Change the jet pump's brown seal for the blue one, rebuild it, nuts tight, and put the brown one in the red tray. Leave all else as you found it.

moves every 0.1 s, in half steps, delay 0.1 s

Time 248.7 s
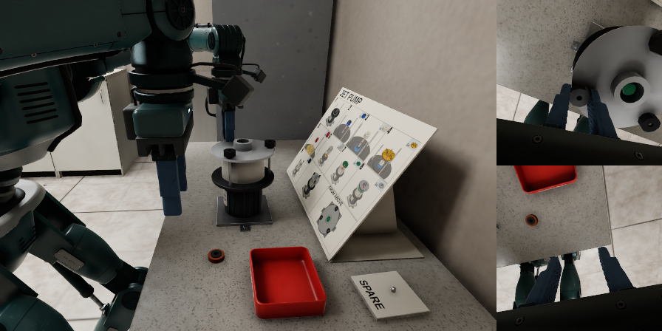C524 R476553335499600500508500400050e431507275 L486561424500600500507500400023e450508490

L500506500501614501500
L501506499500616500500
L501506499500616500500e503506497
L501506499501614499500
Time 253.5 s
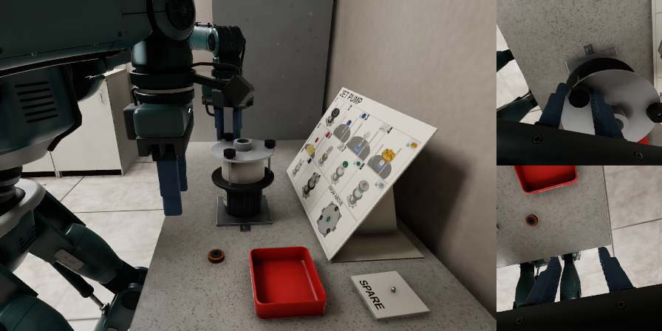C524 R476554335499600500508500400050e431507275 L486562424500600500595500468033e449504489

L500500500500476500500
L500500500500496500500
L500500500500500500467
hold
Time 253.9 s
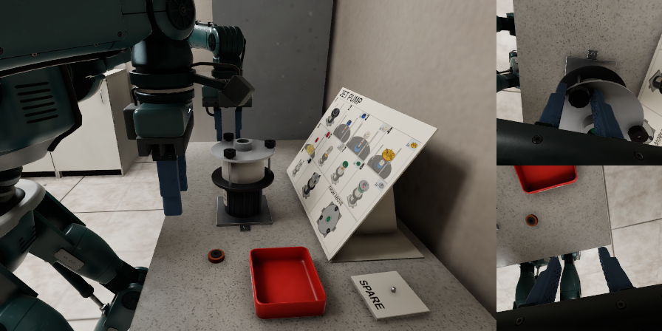C524 R476553335499600500508500400050e431507275 L486562424500600500600500498033e449503489

hold
hold
hold
hold
L500500500500546500500
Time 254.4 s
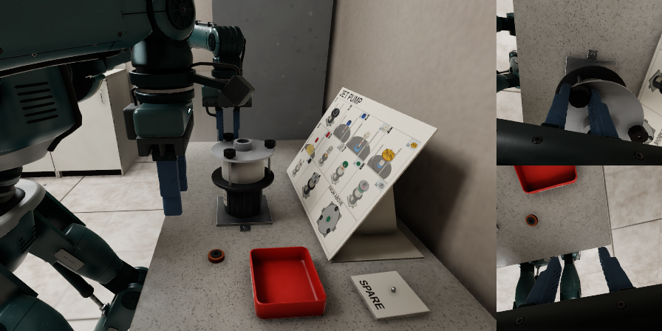C524 R476553335499600500508500400050e431507275 L486562424500600500600500497025e449503489

L500500500500594500500
L500500500500612500500e501508501
L500500500500612500500
L500500500500614500500
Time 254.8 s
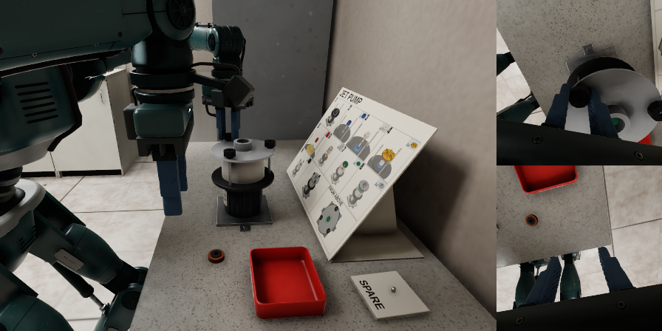C524 R476553335499600500508500400050e431507275 L486562424500600500584500446025e449505489

L500500500500614500500
L500500500500614500500e501510501
L500500500500614500500
L500500500500614500500e503504497
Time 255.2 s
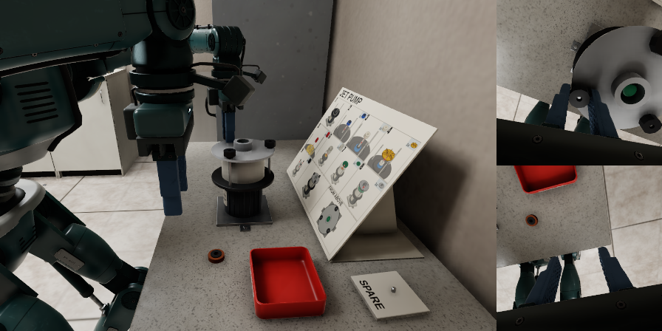C524 R476553335499600500508500400050e431507275 L486562424500600500517500401025e450508490

L500500500500614500500
L500500500500614500500
L500500500501614501500
L500500500501612501500e501504499
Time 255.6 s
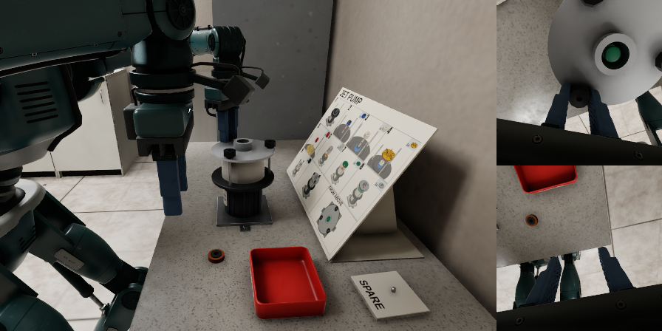C524 R476553335499600500508500400050e431507275 L487562424500600500438500422025e450510490

L500500500500614500500
L500500500500614500500
L499500499500614500500e503506497
L499500499500614500500
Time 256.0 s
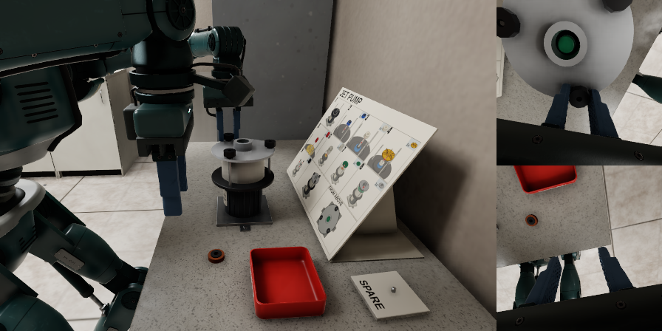C524 R476553334499600500508500400050e431507275 L487562424500600500400500493025e450512490

L499500499500614500500
L499500499500614500500e503506497
L499500499500614500500
L499500499500614500500
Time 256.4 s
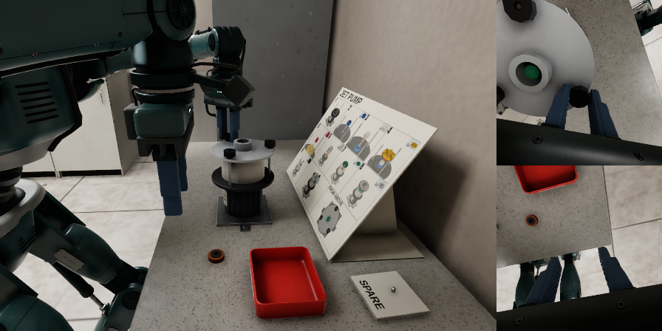C524 R476553335499600500508500400050e431507275 L487562424500600500428500570025e451513490

L499500499500614500500e501504499
L499500499501614501500
L499500499501614501500
L499500499500614500500e501504499
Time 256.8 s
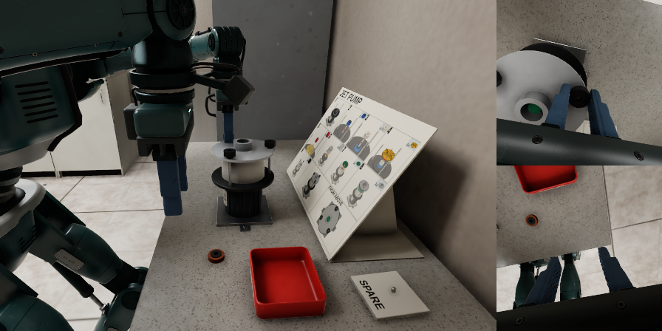C524 R476553335499600500508500400050e431507275 L487562424500600500504500600025e451514490

L499500499500606500510
L499500499500568500508
hold
L501500501500504500500
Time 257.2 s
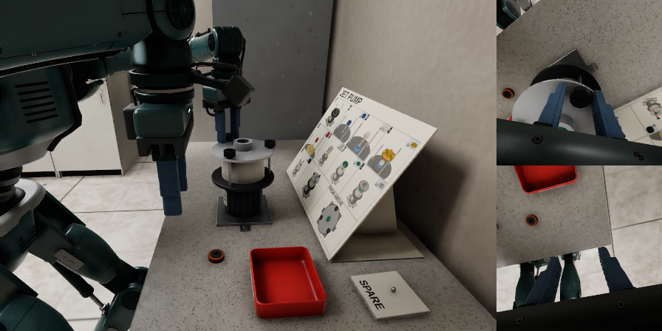C524 R476553334499600500508500400050e431507275 L486562424500600500568500574032e451516490

L501500501500492500500
L500500500500452500500
L500500500500410500500e499494501
L500500500500392500500
